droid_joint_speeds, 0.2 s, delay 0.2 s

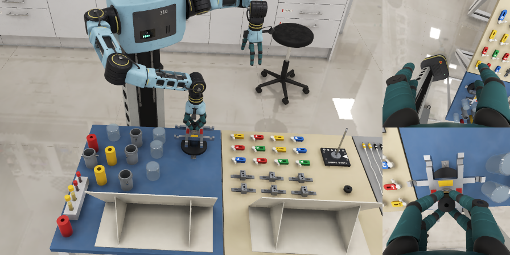R joints 81 8 -103 82 83 -74 -162, 443 29 133, 0 0 -100, -55 -84 0, 8, tips 18 -12 132, 19 13 131, -19 11 132, -19 -10 131. L joints 126 108 -114 134 -90 105 13, 303 390 305, 0 0 -100, 96 -26 0, 112, tips 19 66 131, 19 -66 131, -19 -66 131, -19 66 131. Torso joints 802. Base. Camera 1479 -557 1226, -64 35 -68, 46 89 2

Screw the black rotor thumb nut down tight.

[-0.03, 0.00, 0.04, -0.02, -0.03, -0.04, 0.94, 1.00, 0.001, 0.004, -0.005, 0.000, 0.000, 0.000, 0.000, 0.000, 0.000, 0.000, 0.000, 0.000, 0.00, 0.00, 0.00, 0.00, 0.00, 0.00, 0.00, 0.00, 0.000, 0.000, 0.000, 0.000, 0.000, 0.000, 0.000, 0.000, 0.000, 0.000, 0.000, 0.000, 0.000, 0.000, 0.000, 0.00]
